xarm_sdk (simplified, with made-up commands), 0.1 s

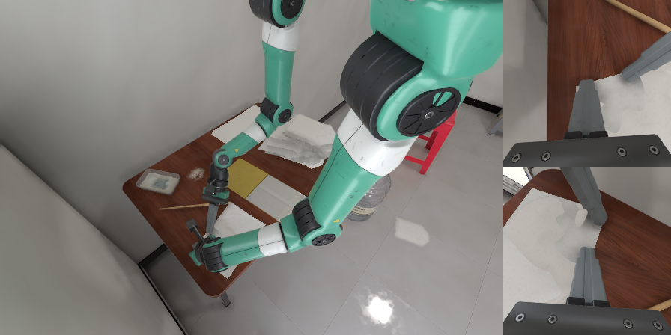R 276 -7 726, 38 56 -74, 83 -55 0, 0. L 327 43 726, 29 -52 -80, -87 -49 0, 0. Base. Camera 225 391 1456, -17 -64 -75, -96 28 -2
right.set_servo_cartesian([275.9, -7.0, 725.6, 179.7, -42.5, 56.8])
right.set_gripper_position(0)
left.set_servo_cartesian([327.3, 42.6, 725.5, 179.7, -36.7, -60.2])
left.set_gripper_position(0)
base.move(0.0, 0.0, 0.0)

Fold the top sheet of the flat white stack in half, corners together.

right.set_servo_cartesian([253.6, -23.9, 723.6, 179.9, -42.0, 56.7])
left.set_servo_cartesian([326.0, 43.6, 720.8, 180.0, -36.0, -60.3])
